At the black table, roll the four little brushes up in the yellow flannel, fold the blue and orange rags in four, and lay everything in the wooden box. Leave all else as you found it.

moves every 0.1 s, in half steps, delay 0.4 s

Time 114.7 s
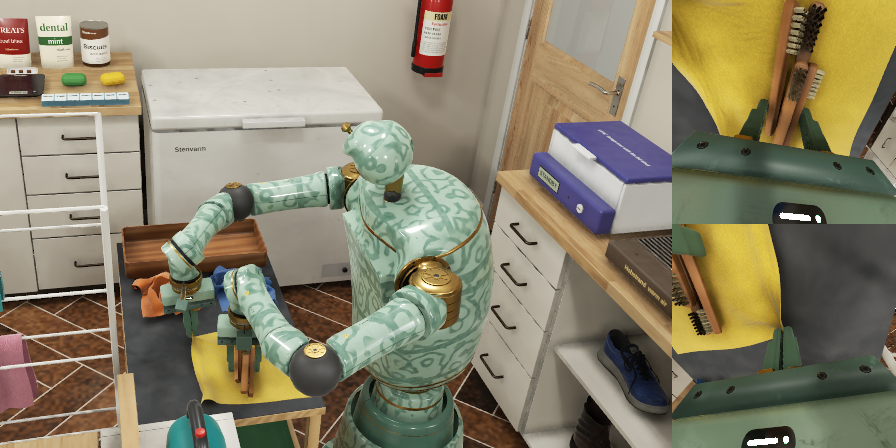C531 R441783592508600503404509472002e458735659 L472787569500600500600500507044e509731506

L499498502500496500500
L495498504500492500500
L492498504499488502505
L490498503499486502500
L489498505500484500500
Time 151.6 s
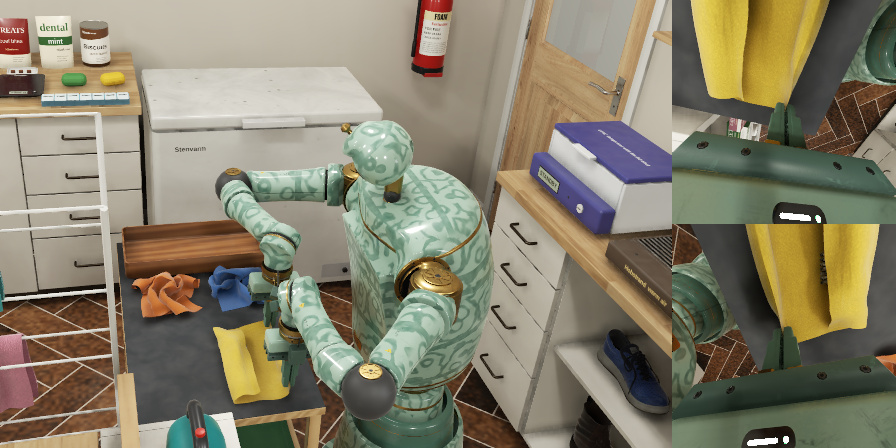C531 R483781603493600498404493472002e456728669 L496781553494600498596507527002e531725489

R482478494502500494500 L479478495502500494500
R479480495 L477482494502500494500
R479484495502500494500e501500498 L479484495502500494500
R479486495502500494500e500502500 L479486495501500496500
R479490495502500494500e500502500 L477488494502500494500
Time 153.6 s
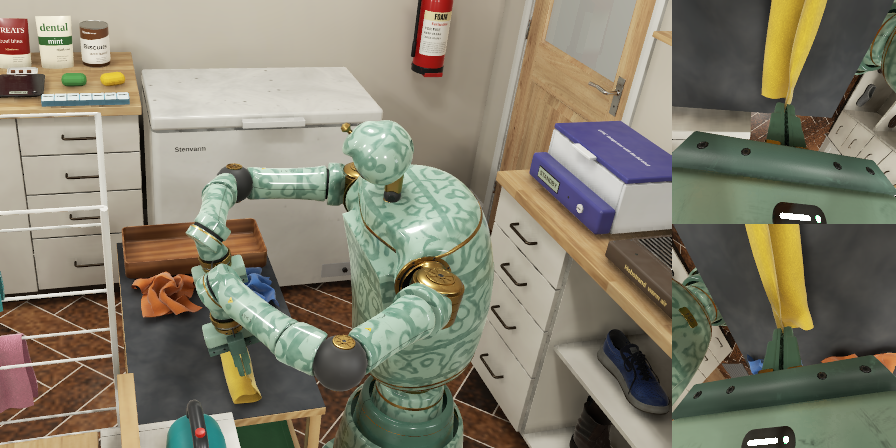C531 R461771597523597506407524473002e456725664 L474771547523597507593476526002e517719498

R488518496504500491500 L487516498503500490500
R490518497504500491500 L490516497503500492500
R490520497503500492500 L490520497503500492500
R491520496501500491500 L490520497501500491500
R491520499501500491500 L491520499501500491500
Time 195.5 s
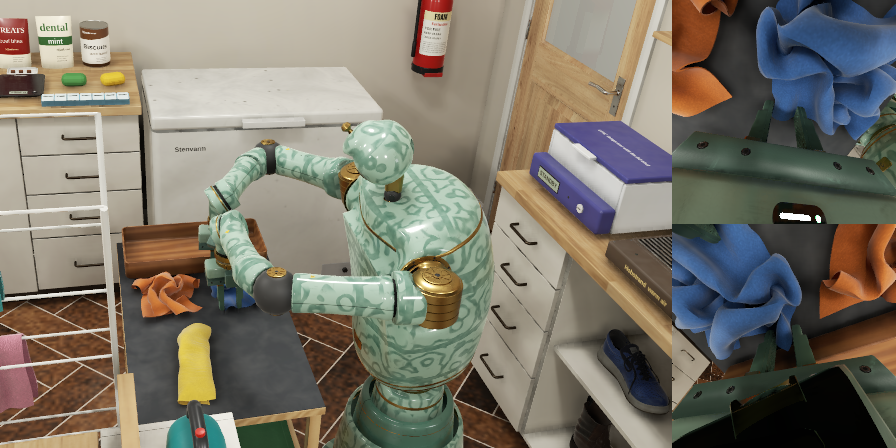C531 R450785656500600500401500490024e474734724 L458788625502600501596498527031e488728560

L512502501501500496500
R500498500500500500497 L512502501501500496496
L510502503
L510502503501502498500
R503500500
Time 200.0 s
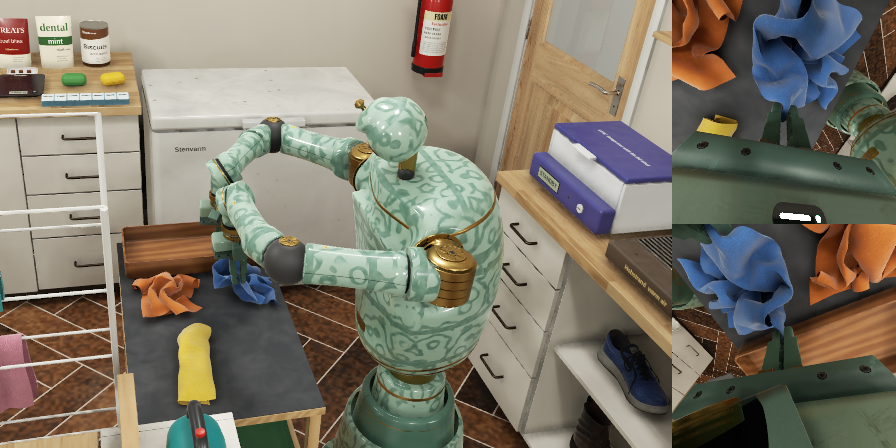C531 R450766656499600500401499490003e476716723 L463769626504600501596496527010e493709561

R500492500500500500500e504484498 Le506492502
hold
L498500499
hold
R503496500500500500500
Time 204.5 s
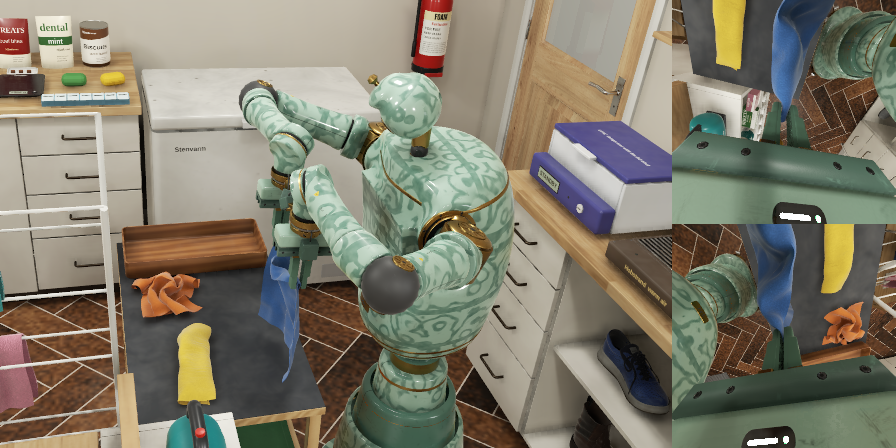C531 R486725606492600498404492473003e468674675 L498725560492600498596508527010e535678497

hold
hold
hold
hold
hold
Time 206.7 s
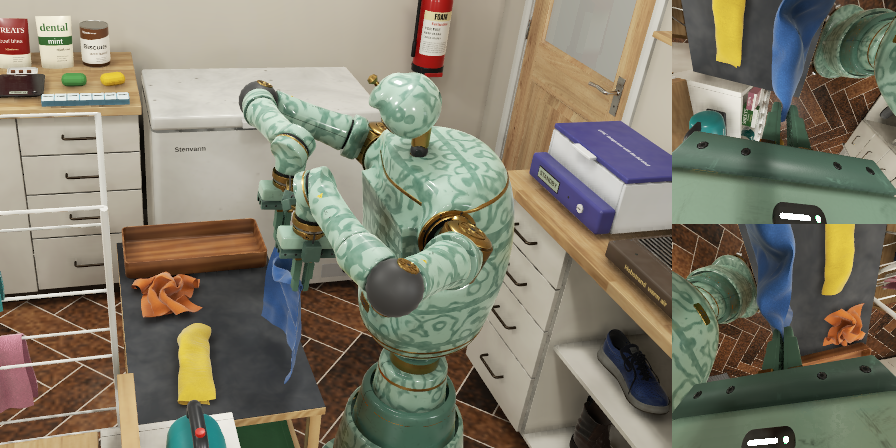C531 R487725605492600498404492473003e469674674 L499725559491600498596509527010e536678497

R505506511 L509506494
R505506511 L511506495
R505506511 L509506494
R503506510 L508504496
R501504508 L507504497
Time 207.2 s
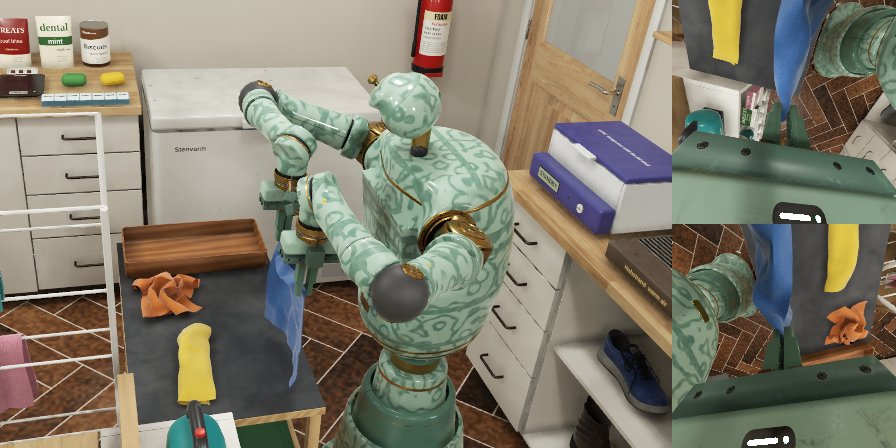C531 R488727608492600498404492473003e468675677 L501727557491600498596509527010e539680495

R503502507 L505504496
R502502504
hold
hold
hold
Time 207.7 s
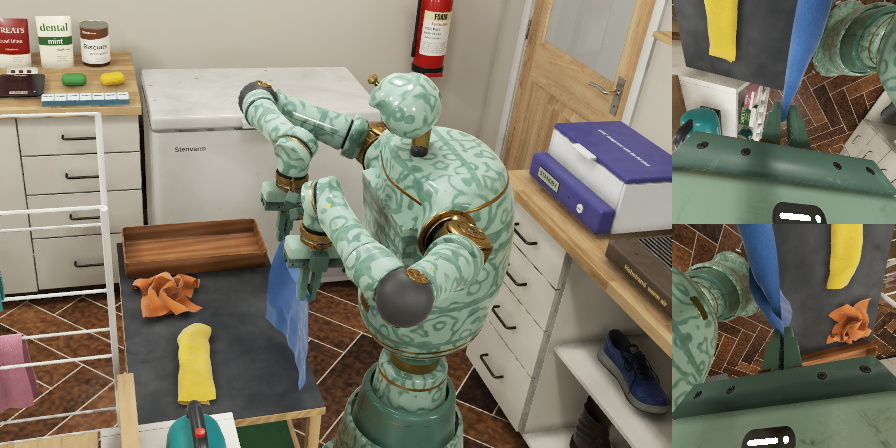C531 R488728610492600498404492473003e468676679 L503728556491600498596509527010e540681494

hold
hold
hold
hold
hold
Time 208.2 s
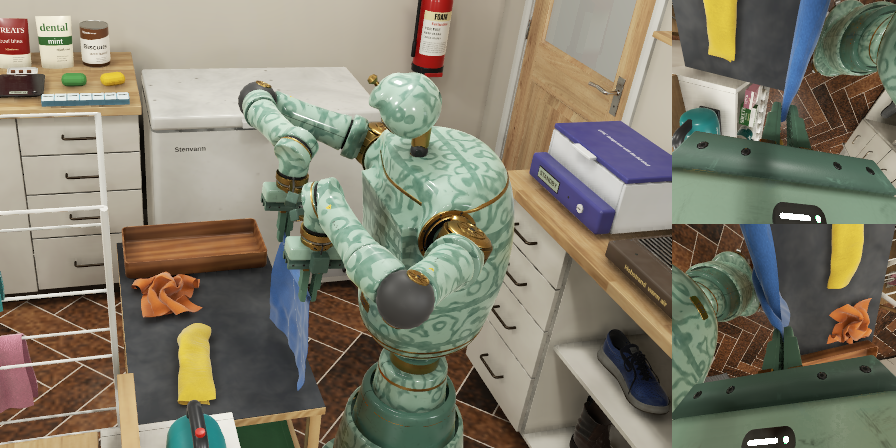C531 R488729610493600497404492473003e468676679 L503729556491600498596509527010e541681493

hold
hold
hold
hold
hold
hold
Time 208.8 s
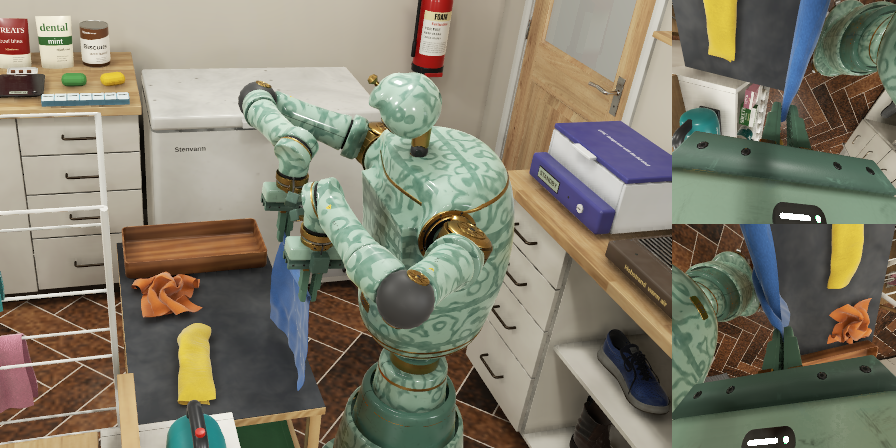C531 R488729610493600497404492473003e468676679 L503729556491600498596509527010e541681493

hold
hold
hold
hold
hold
R499504502 L498502499
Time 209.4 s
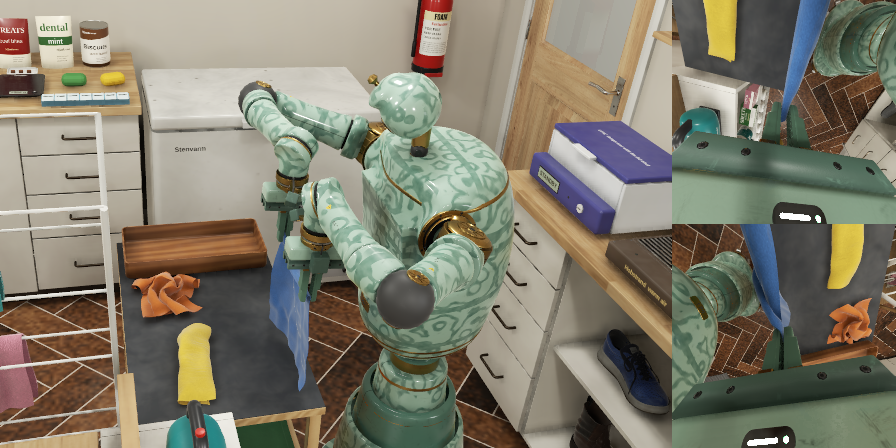C531 R488729610493600497404492473003e468676679 L503729556491600498596509527010e541681493

R494510501 L496506499
R491514499 L492508497
R491516499 L491510496
R491516499 L491510496
R488516499 L489512495
R486516500 L486512495
R484514498 L485512494500500497500
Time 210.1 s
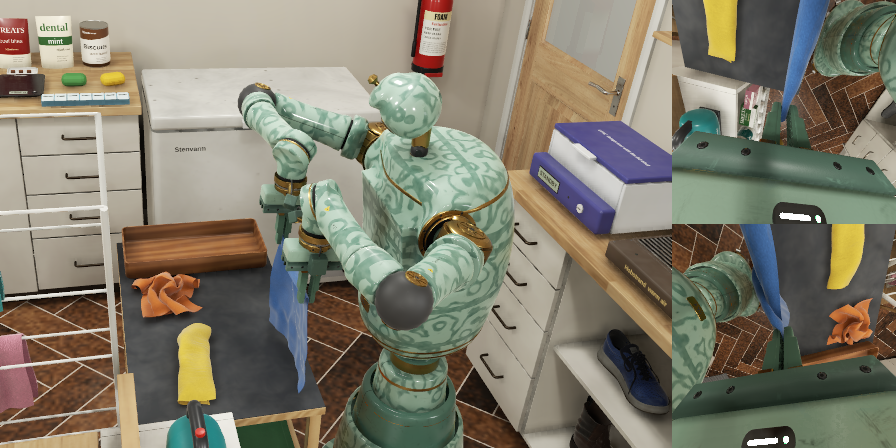C531 R487730610493600497404492473003e467678679 L502730556491600498596509527010e540682493

R482514497501500498500 L485514494
R481514496502500497500 L483514493500500497500
R480516498502500497500 L480514493500500497500
R480518498 L479516492500500497500
R478518497501500498500e495530497 L479518492501500498500
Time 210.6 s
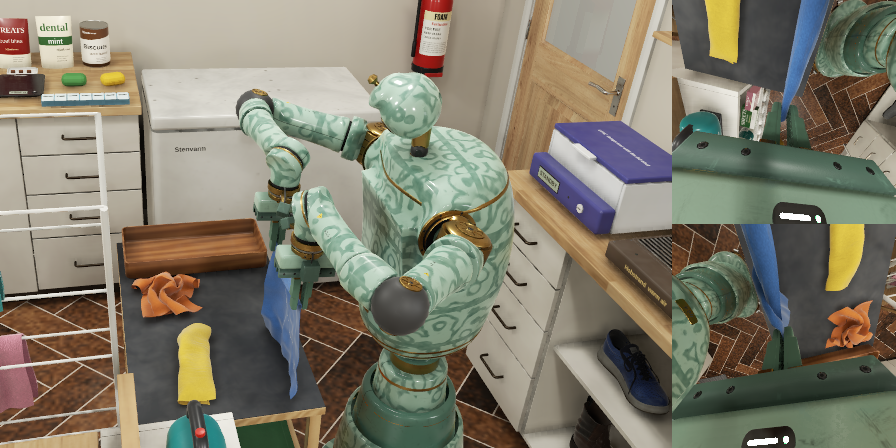C531 R484735609493600497404492473003e466682679 L498733555492600498596508527010e539685493

R476520495502500497500e495530497 L479520492502498497500
R475524494502500497500e496526495 L477522491
R475526494502498497500e497524498 L474526491500500497500
R475528494 L474526491500500497500
R475528494501500498500 L474526491500500497500
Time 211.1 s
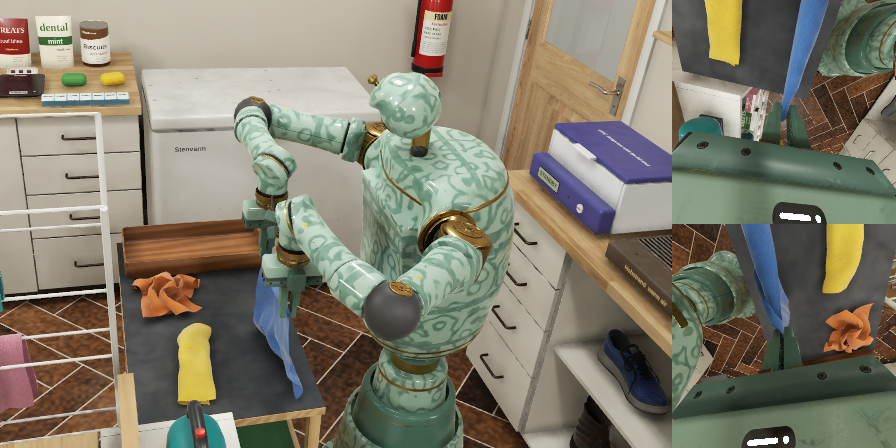C531 R479739608496600498404495473003e465688679 L493738553495600499596505527010e536688494

R475528494 L474528491500500497500
R475526494501500498500 L476528493
R475526494 L477526491
R475526494 L477524491500500500500
R476526495 L479524492
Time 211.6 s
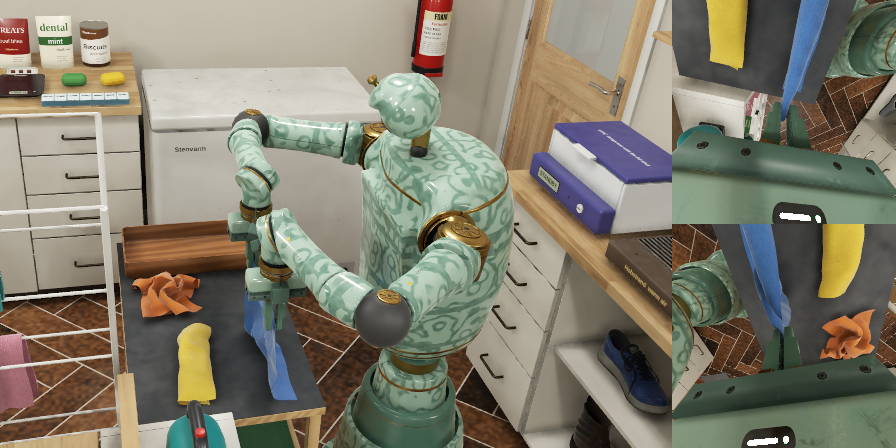C531 R472746606499600499404499472003e464695678 L486745551498600500596502527010e533693495

R476524495 L477524494
R478524497 L477524494
R476524495 L477524491
R479524495 L479522492
R479522495 L479522492
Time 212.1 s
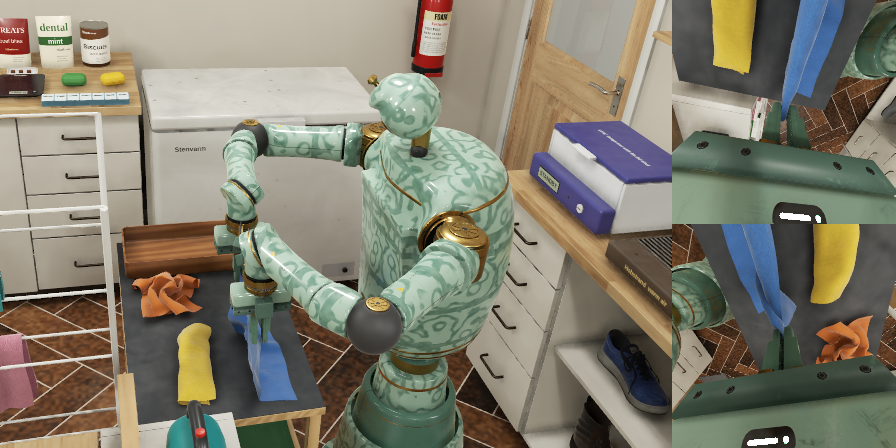C531 R465753604500600499404500472003e464701676 L480752549500600500596500527010e530698497

R481522496 L480520493
R481518496 L482518494
R484514498 L486514495
R488512499 L491510496
L495504497e499512502
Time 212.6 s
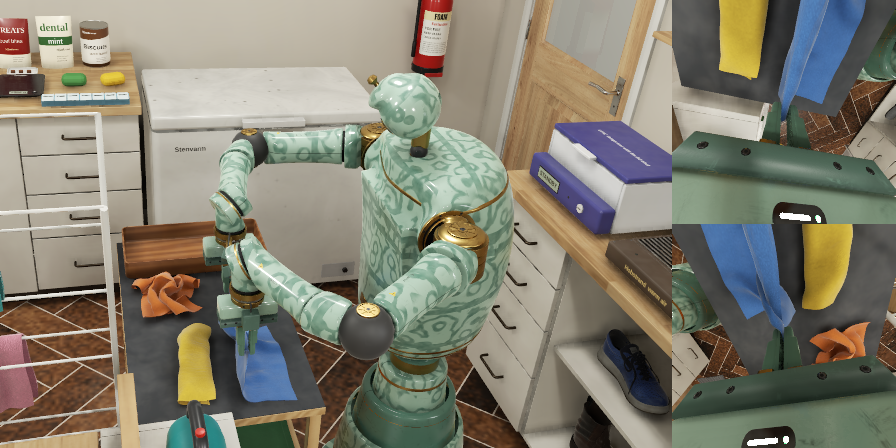C531 R460760603501600500404500473003e465706675 L474759548500600500596500527010e527703499

hold
hold
hold
R499492502 L501492498
R499486502 L500486497
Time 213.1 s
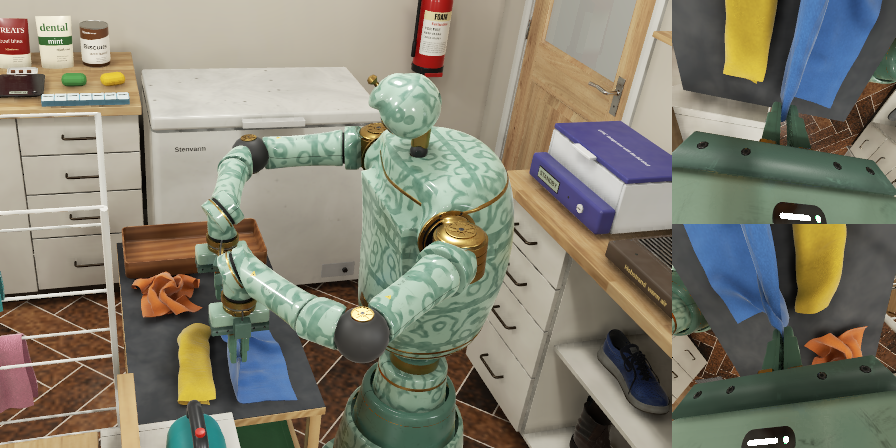C531 R456764602500600499404500473003e465709673 L471762547500600500596500527010e526706500

R497482500 L500482497
R497480500 L500480497
R500476500 L500476497
R500474500 L498474496
R499474502503500500500 L500474497
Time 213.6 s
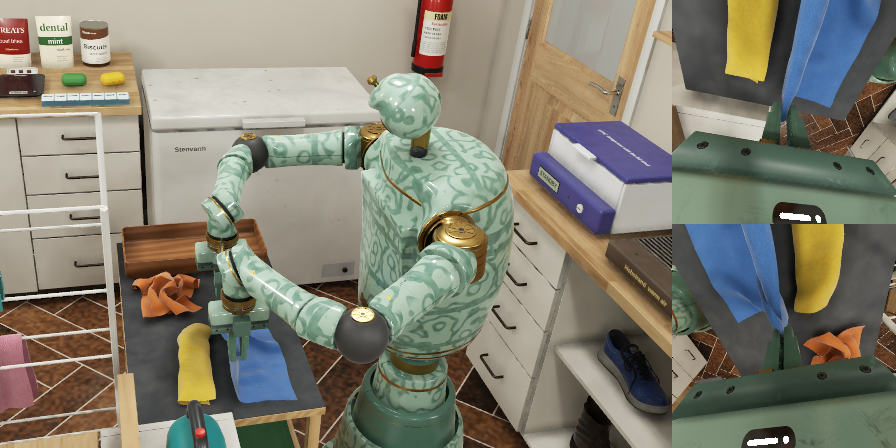C531 R456762602500600499404500473003e465708673 L470761547500600500596500527010e526705500

R499474502 L500472497
R497474500 L500472497
R497474500 L498474496
R497476500 L500478497
R499480502 L500480497
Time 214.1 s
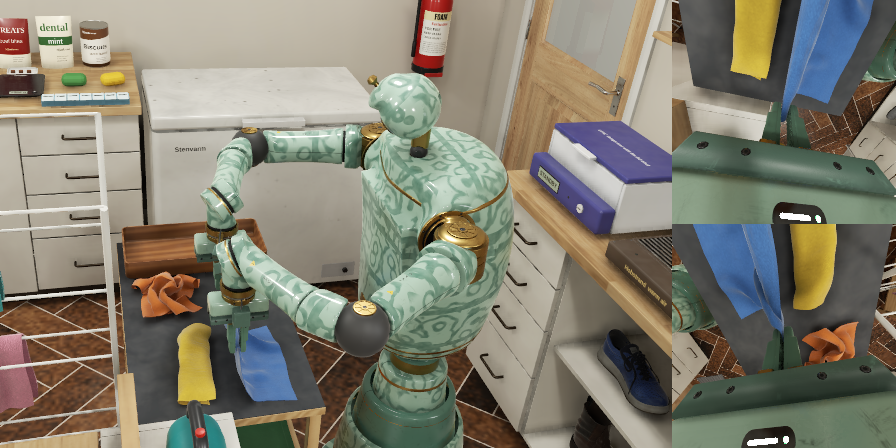C531 R456755601501600500404501472003e464703673 L470754546500600500596500527010e526701500

R499484502 L500482497
R499486502 L500486497
L501492498
L501496498
hold
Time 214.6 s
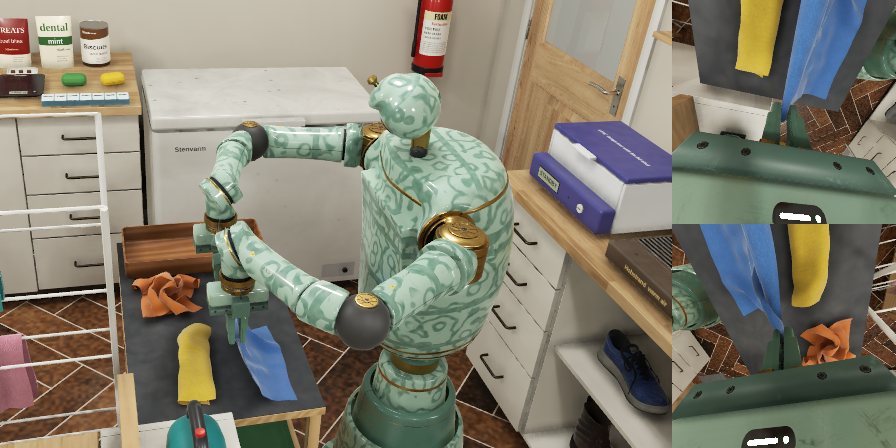C531 R455750601501600500404501473003e464699672 L470749546500600500596500527010e526698500

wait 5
R497504500 L498504496
R494510498 L496510495
R491516496 L493516495
R488518496 L492518494
R489522495 L491520491
R490522493 L493520493
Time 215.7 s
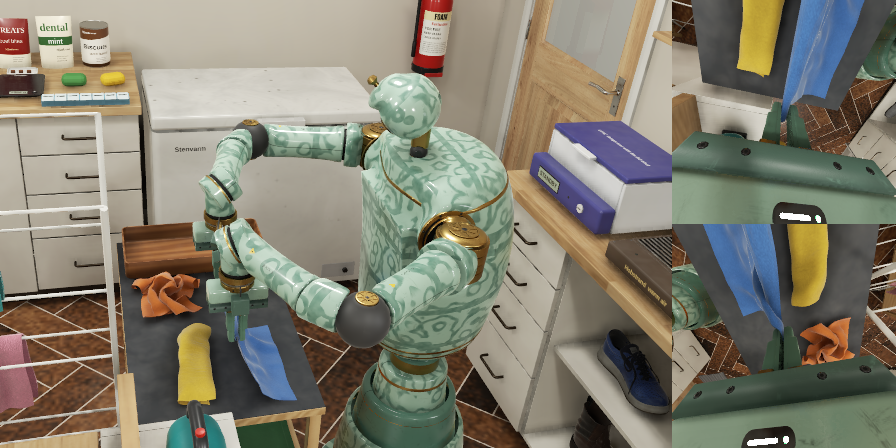C531 R455749601501600500404501473003e464699672 L470748546500600500596500527010e526698500

R493522495 L495520494
R494520498 L496520495
R498520499499500502500 L501520496
R501522498 L504520498499500502500
R506522499499500504500 L507522497499500504500
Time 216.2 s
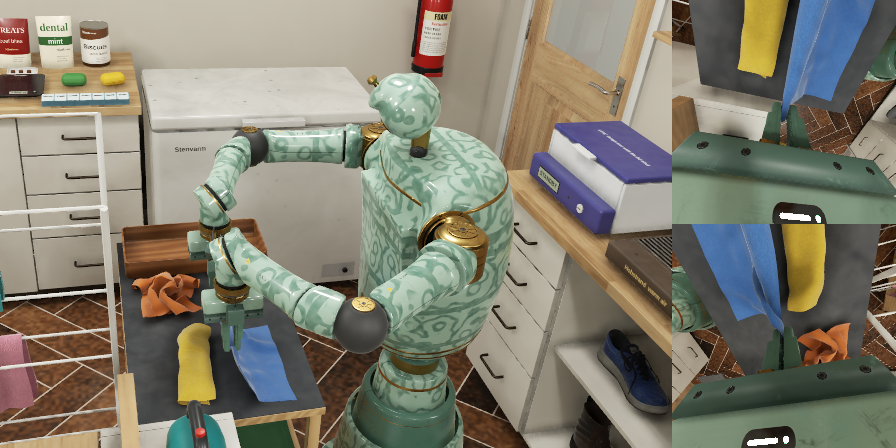C531 R452755599501600500404501473003e465703669 L467754544500600500596500527010e525702501

R506522499 L508522499499500504500
R504518501499500504500 L507516497
R504514501 L506514499499500502500
R503508502 L504508501499500502500
Re502510501
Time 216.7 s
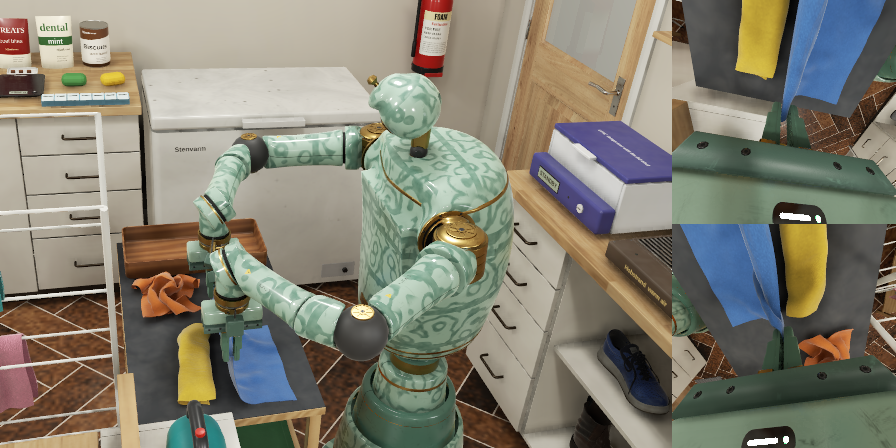C531 R452761598499600499404499473003e465706669 L468760544498600500596502527010e526705500

hold
hold
hold
hold
R508502503499500504500 L509500501499500504500
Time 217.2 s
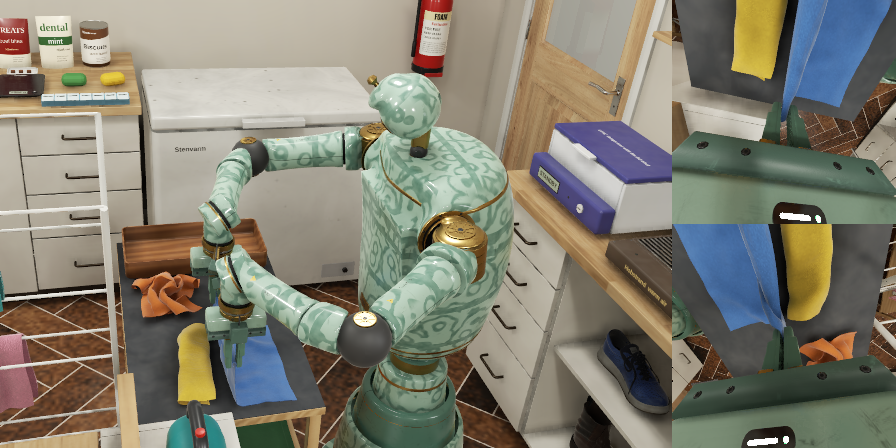C531 R453764598498600499404497473003e465709670 L469763543497600499596504527010e527707499

R515504506499500509500 L518504503497500508500
R523508506496500512500 L525506506496500512500
R525508506495500514500 L529508508496500512500
R527510507497500515500 L530510506497500515500
R529510508497500515500 L531510505497500515500
R529512508497500515500 L533512506497500515500
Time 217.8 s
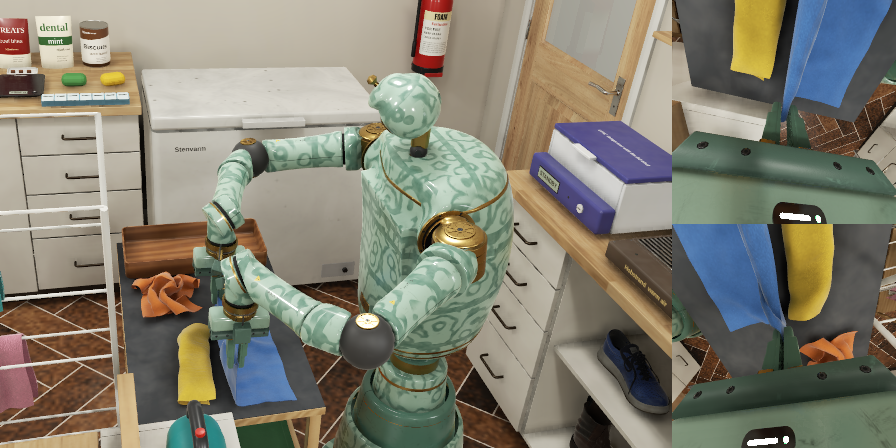C531 R455764599495600498404494473003e465710671 L470763544494600498596507527010e529707498

R525512506497500515500 L530512506495498514500
R523514506497500515500 L527514507495500514500
R523516506495500514500 L527516504495500514495
R523518506494500515500 L527518504496500517500
R523520506496500517500 L527520504496500517500
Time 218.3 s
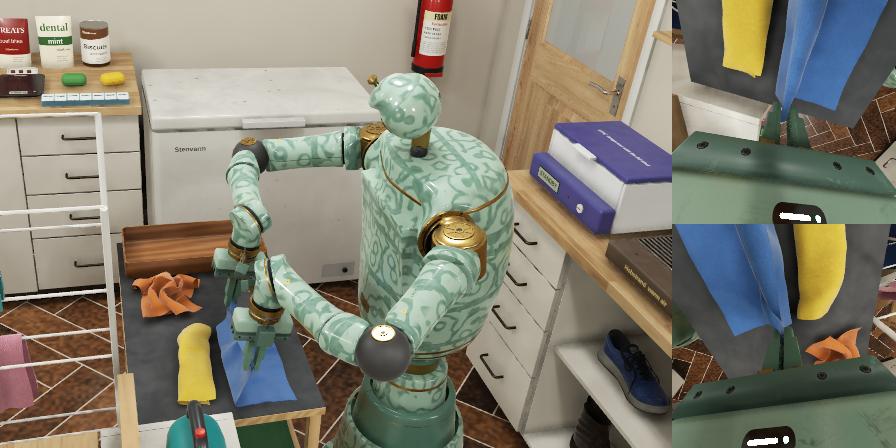C531 R462767600481598494406480473003e465711675 L478766546480598495594521526010e536710494

R523520506497500518500 L524522505496500517500
R521520505497500515500 L522522503495500514500
R517522504498500513500 L522522503496500512500
R517522504496500512500 L519522504496500512500
R514520505496500512500 L515522503496500512500
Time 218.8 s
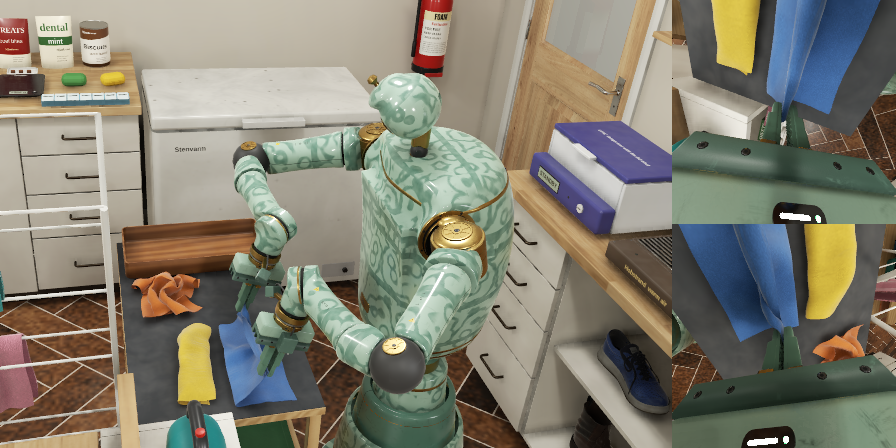C531 R468772602467594490409466475003e466715676 L484771547466594491590535525009e542714492

R512520504497500510500 L513520502496498509500
R510520503499500509500 L513522502497498508500
R510520503499500509500 L513524502497500508500
R509520504500500507500 L510520503497500508500
R509516504498500506500 L510518503498500506500
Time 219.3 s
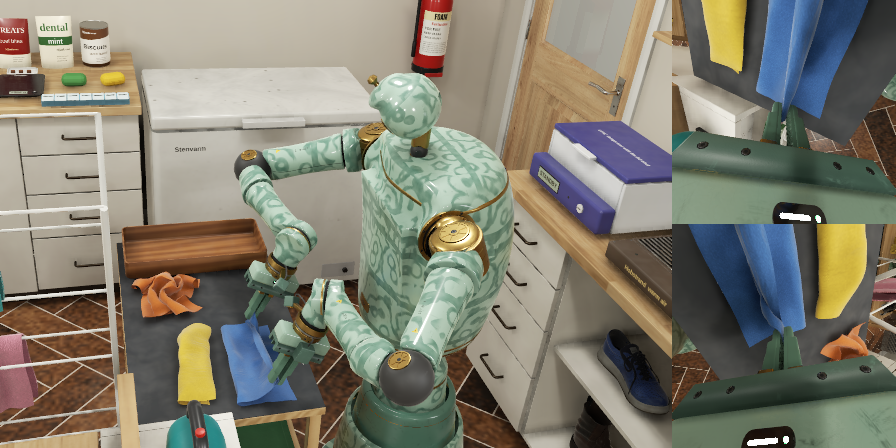C531 R472778603456589487415454476003e467719675 L489777548455588488585547524009e546720491

R507514505498500506500 L508516503499500504500
R505510503 L506512502499500504500
R502506501
R502502501
hold
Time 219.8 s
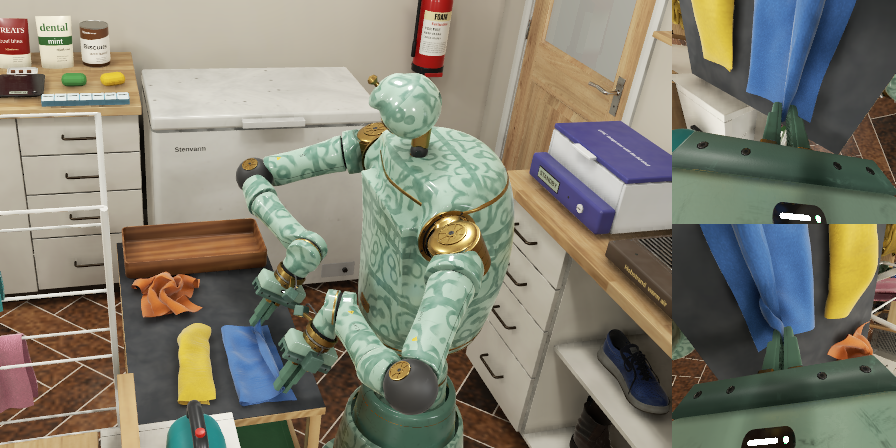C531 R475783603450585485418448476003e468724673 L492783549449585485582553523009e549725492

hold
R500500500500500500517 L501500498501500498513
R502500501
R502498501501500498500 L503500500501500496500
R503498502 L503500502
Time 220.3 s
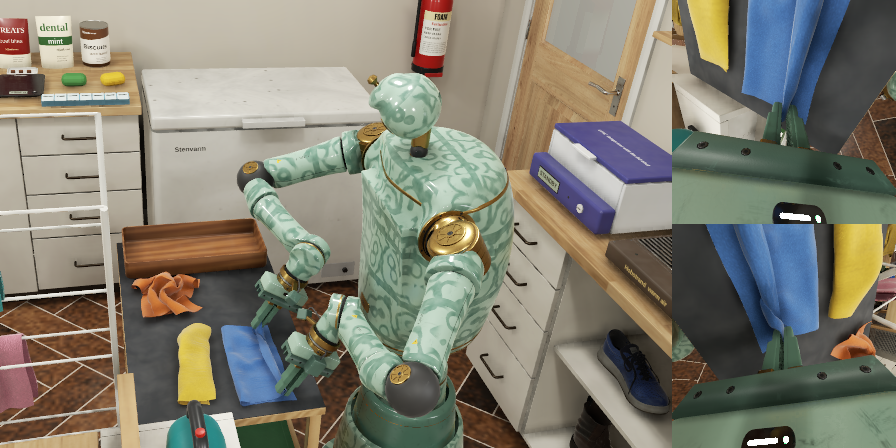C531 R475785604448584485419446477003e469725673 L493784549447584485580555523009e549726492

R502498501500500497500 L503500502501500496500
R502498501500500497500
R502498501501500498500 L502498501501500498500
R502498501501500498500 L502498501501500498500
hold
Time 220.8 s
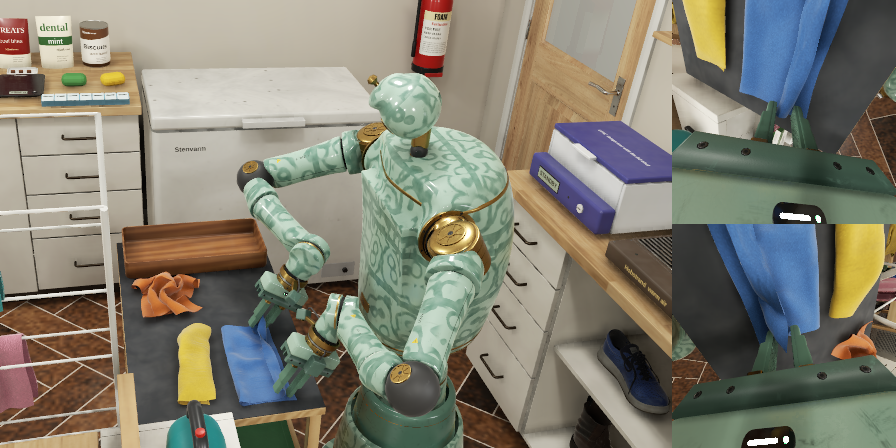C531 R476785604449585485418447476020e469725673 L493785549450585486582552523022e549726492

hold
hold
R502500501503500492500 L500502500501500491500
R502502501504500483500 L500504500504500483500
R500504500506500477500 L500504500506500477500
R500504500509500474500 L500502500507500476500
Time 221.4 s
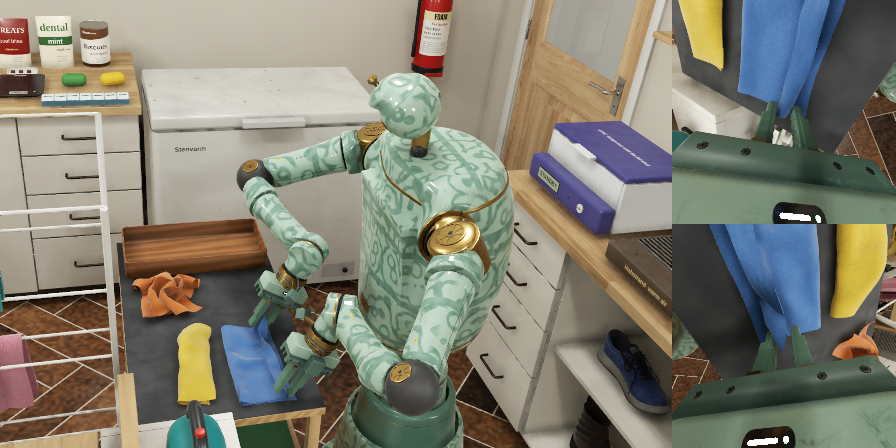C531 R476785604451586486417449476020e468724673 L494784549451586486583551524022e549725492

R500504500510500473500 L502502501507500473500
R502504501507500473500 L502504501507500473500
R502502501506500475500 L500504500506500477500
R502502501505500479500 L502502501506500482500
R504502501504500483500 L503500502506500485500
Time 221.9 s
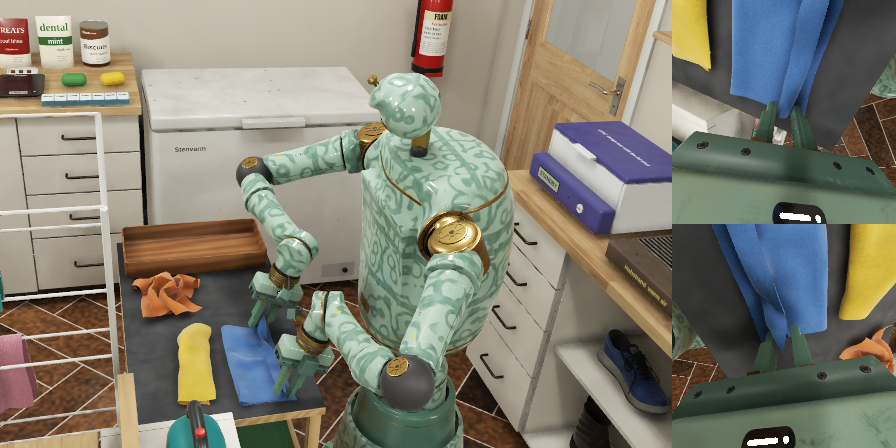C531 R476786604465593490411463474020e468723675 L494786549465593490590537525022e546723492

R508500503504500488500 L506500502505500486500
R511500505504500491500 L509500501503500490500
R513500506504500491500 L513500502501500491500
R515502506501500491500 L517500504501500491500
R517500507501500491500 L517500504501500491500
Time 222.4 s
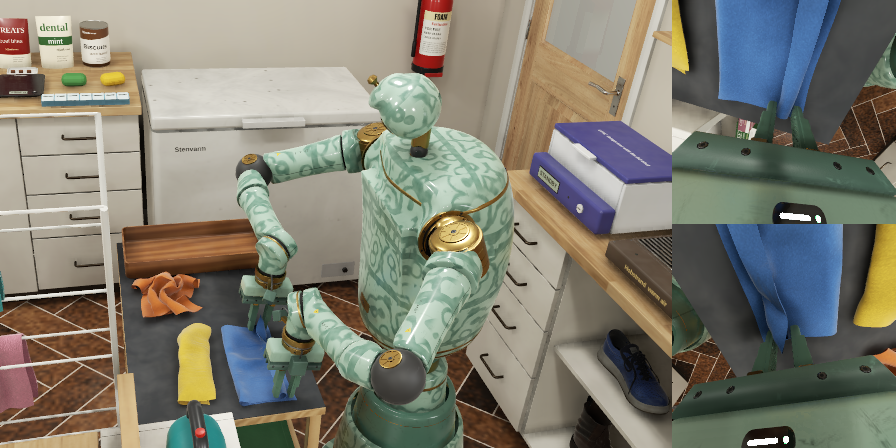C531 R476786604485599495405485473020e467722676 L494786550484599496595517527022e542720493

R519500508503500492500 L517500504503500492500
R517500507502500494500 L518500503503500492500
R517500507502500494500 L518500503502500494500
R516500509503500492500 L517498504502500494500
R519498508503500492500 L517498504500500493500
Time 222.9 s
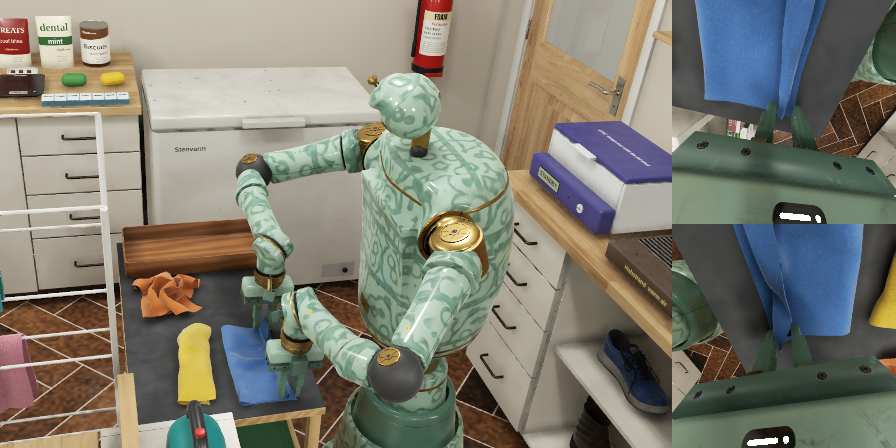C531 R480787606494600498404494472020e467722676 L497787550493600498596507527022e542719493

R519498508502500494500 L517498504500500493500
R519498508502500494500 L517498504502500494500
R517498507502500494500 L515498503502500494500
R514498505501500496500 L512500504502500494500
R511500505501500496500 L509500501
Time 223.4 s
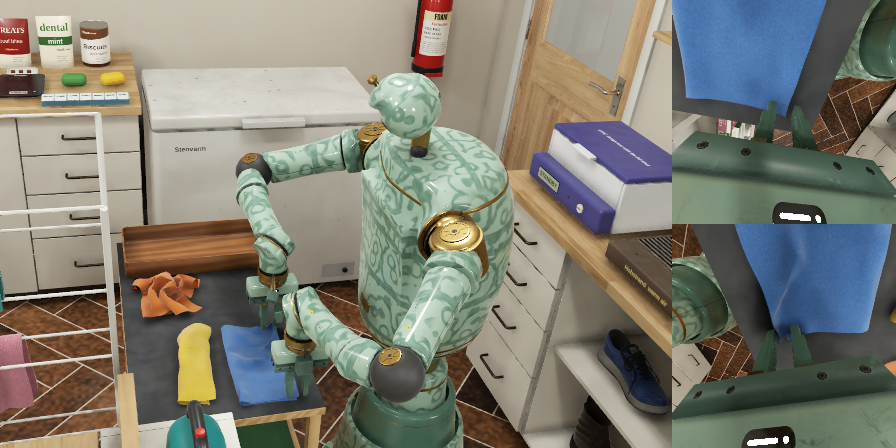C531 R484787608501600500404501472020e467722677 L501787551499600500596501527022e542719493

L506500502501500498500
hold
hold
L500498500
R500498500500500500523 L500498500500500500524
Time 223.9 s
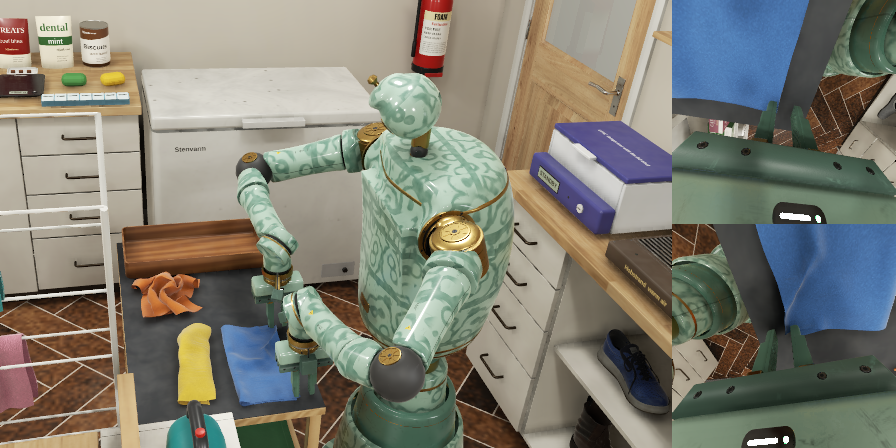C531 R488787609505600501404506473020e467722677 L505787552504600501596496527022e542719493

R499492502500500503500 L499492502499498502500
R498486503499500504500 L499486502498496503500
R498480506499500504500 L498480503499496504500
R498478506498500503500 L498478503499494504500
R495476507498500503500 L497478505499494504500
R495476507499500504500e497488508 L497478505498492503500
